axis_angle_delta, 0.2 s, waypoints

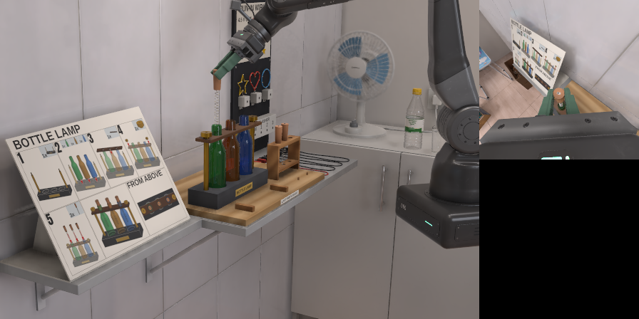R 640 -183 346, 72 3 -70, 4 -100 0, 19. Camera 1042 1489 586, -26 -93 -26, -97 26 2

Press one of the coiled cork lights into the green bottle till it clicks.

position: 0.0 0.0 -2.6; gripper: 0.0
